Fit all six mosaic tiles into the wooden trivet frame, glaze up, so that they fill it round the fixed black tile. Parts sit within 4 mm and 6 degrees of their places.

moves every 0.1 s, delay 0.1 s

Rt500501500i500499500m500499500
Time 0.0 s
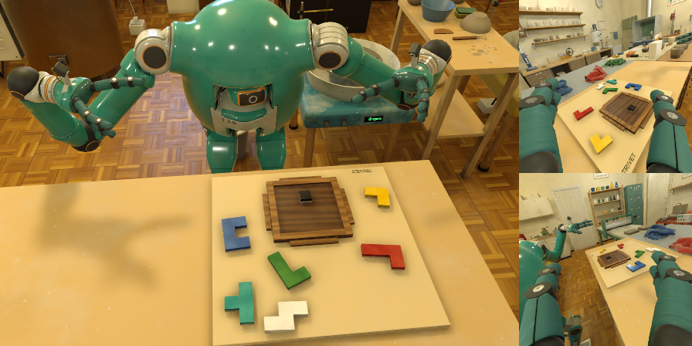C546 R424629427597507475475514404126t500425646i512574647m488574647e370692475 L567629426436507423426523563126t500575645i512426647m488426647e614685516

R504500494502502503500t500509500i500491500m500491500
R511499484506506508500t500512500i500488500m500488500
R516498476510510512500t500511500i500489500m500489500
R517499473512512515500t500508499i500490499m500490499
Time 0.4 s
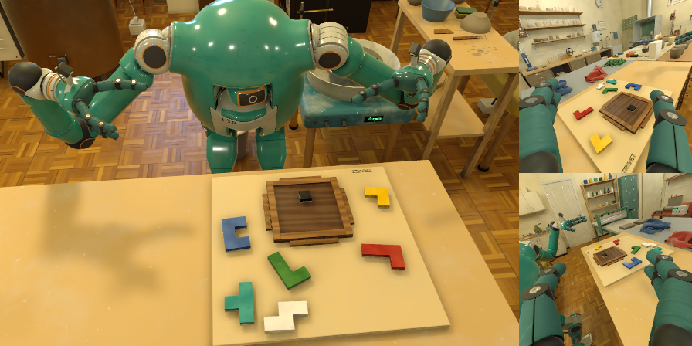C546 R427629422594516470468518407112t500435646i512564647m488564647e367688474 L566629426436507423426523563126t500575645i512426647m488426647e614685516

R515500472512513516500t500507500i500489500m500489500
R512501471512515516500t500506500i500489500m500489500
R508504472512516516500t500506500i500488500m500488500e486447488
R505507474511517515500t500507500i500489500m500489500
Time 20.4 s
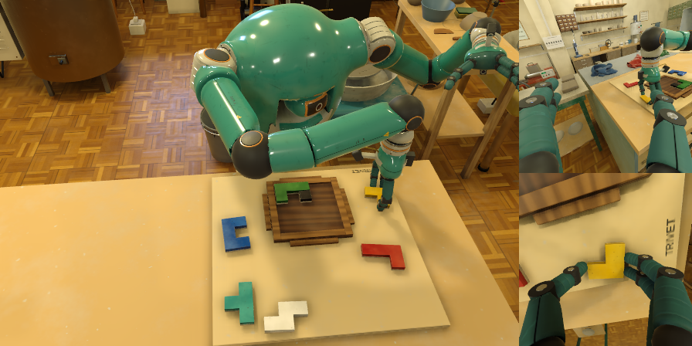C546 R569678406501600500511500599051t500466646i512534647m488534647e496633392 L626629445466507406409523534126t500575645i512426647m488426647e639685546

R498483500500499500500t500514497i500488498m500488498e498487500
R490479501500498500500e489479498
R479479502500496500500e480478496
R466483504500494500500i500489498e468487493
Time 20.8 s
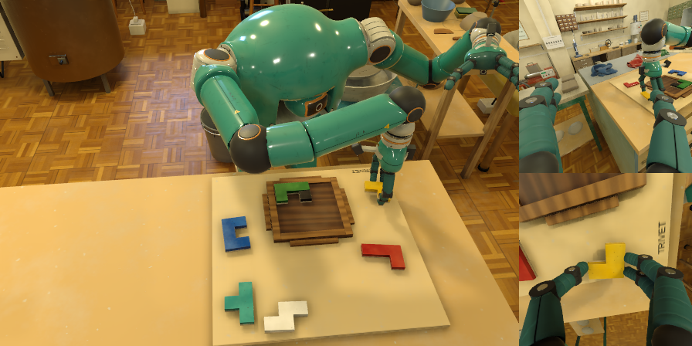C546 R567672406501600499510500600050t500467646i512533647m488533647e494628391 L626629445466507406409523534126t500575645i512426647m488426647e640685546

R457489505501493500500e461495492
R456495505500493500500e459499493
R459499505500493501500e464500496
R466503504500494501500
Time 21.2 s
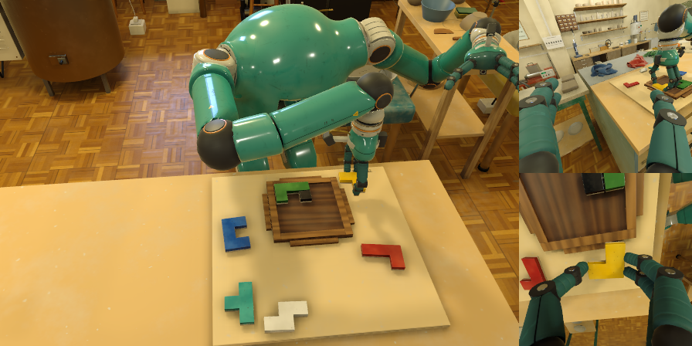C546 R550667408502600499500501600050t500467646i512533647m488533647e479624388 L626629445466507406409523534126t500575645i512426647m488426647e640685546

R473507503500495500500
R481512502
R490511501501498501500
R496508501
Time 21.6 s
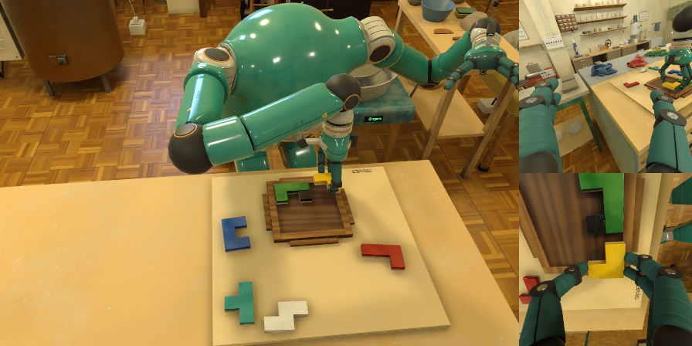C546 R538669410502600499493501600050t500467646i512533647m488533647e467626388 L626629445466507406409523534126t500575645i512426647m488426647e639685546

hold
hold
hold
R500501500499501500500
R500502500
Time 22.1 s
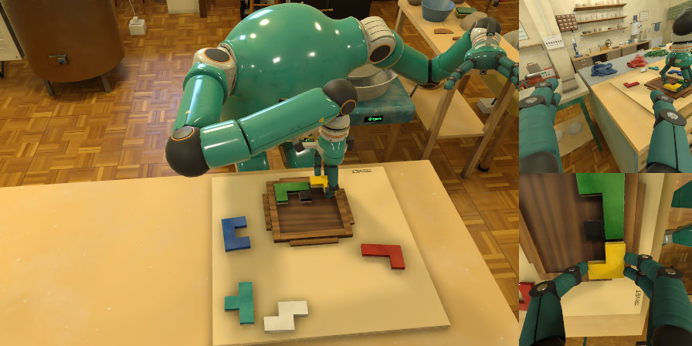C546 R537672410501600500492500600050t500467646i512533647m488533647e466628388 L626629445466507406409523534126t500575645i512426647m488426647e639685546

R500504500
R500505500
R499505499
R498505499
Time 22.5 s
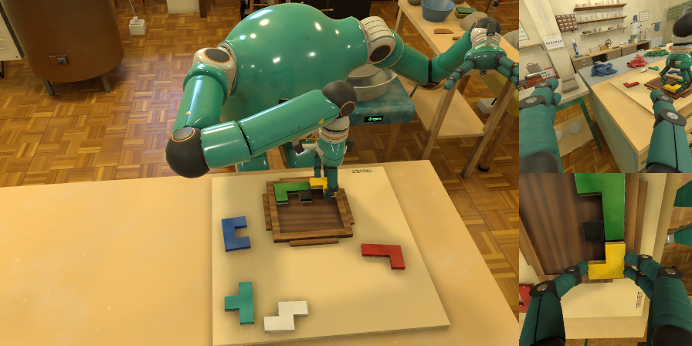C546 R536673410501600499493501600050t500467646i512533647m488533647e466628388 L626629445466507406409523534126t500575645i512426647m488426647e639685546

R498506500
R499505500
R501503501
R502501502500499500500
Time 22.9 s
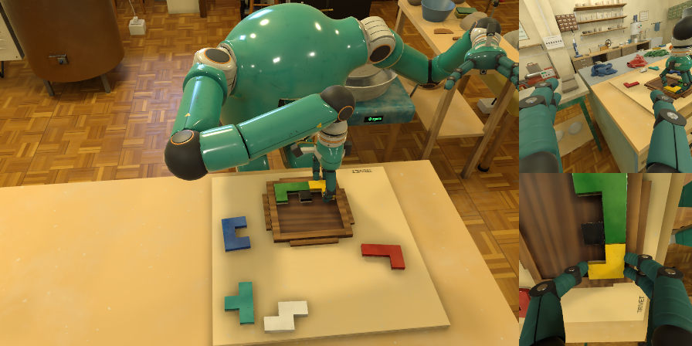C546 R536675410501600499493501600050t500467646i512533646m488533647e465630387 L626629445466507406409523534126t500575645i512426647m488426647e639685546

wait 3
Rt500507498i500495499m500495499
Rt500501500i500500501m500499500
Rt500499500i500502500m500502500
Rt500498500i500503500m500503500
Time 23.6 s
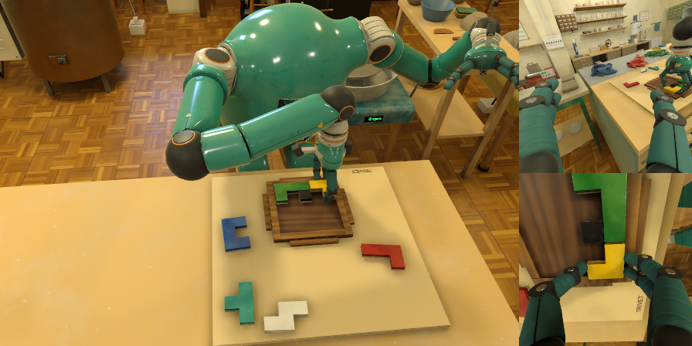C546 R536675410501600499492501600051t500465646i512533646m488533646e466630387 L626629445466507406409523534126t500575645i512426647m488426647e639685546

Rt500497500i500505500m500504500
R500498500t500493500i500508500m500508500
R500490500i500509500m500509500
R502482498499500498500i500505500m500505500
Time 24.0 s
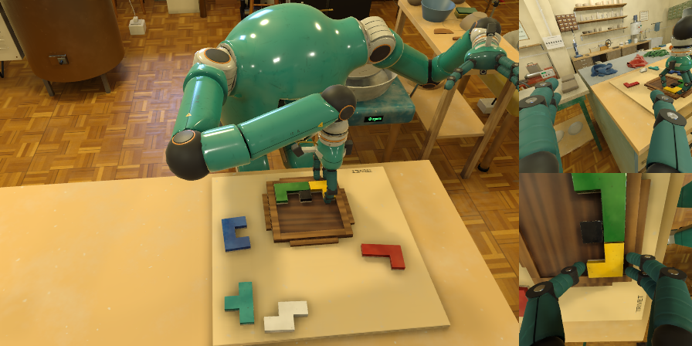C546 R536675410501600499492501600061t500460646i512539646m488539647e466630387 L626629445466507406409523534126t500575645i512426647m488426647e639685546

R506480491494501492500
R509482484488502486500i500499500
R512487479484503483500m500499500
R515491475483503482500
